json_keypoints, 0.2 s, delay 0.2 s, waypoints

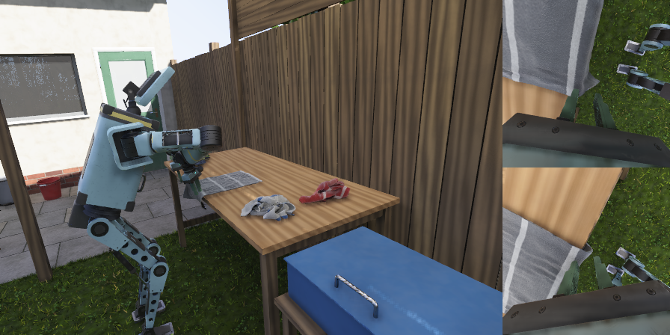R 343 -149 238, 22 -4 -97, -76 -63 -14, 28. L 341 105 240, 13 0 -99, -99 0 -13, 28. Base. Camera -77 -1577 776, 45 85 -28, 87 -48 -6
{"right": {"points": [316.1, -144.0, 355.2, 360.8, -134.0, 241.7, 324.4, -164.3, 234.8]}, "left": {"points": [325.3, 105.7, 358.8, 317.2, 105.5, 236.6, 365.2, 105.4, 243.1]}, "base": [0.0, 0.0, 0.000]}

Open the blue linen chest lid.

{"right": {"points": [316.0, -145.4, 367.2, 363.2, -133.4, 254.2, 322.1, -167.8, 246.4]}, "left": {"points": [325.3, 107.0, 370.8, 314.5, 106.9, 248.3, 367.9, 106.8, 255.4]}, "base": [0.7, 0.0, 0.000]}
